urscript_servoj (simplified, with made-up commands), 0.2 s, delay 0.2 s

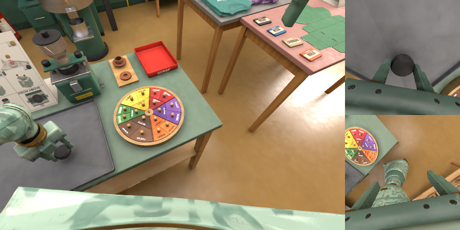R joints 134 46 -92 110 -103 132 -160, 361 -197 1285, 0 0 -100, 0 -100 0, 110. L joints -21 62 3 124 86 -100 -66, 279 403 857, 1 -1 -100, 83 -56 1, 51. Torso joints 375. Base. Camera 121 5 1397, 53 4 -85, 8 -100 0
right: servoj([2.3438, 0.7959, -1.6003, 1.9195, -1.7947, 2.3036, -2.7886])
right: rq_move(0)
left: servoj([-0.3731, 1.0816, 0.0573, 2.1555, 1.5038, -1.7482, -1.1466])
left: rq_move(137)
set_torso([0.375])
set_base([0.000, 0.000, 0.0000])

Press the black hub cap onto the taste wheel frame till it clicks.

right: servoj([2.3417, 0.7964, -1.6007, 1.9200, -1.7953, 2.3017, -2.7881])
left: servoj([0.0502, 1.0282, -0.2847, 2.1643, 1.6012, -1.9772, -0.7161])
left: rq_move(160)
set_base([0.000, 0.000, 0.0004])
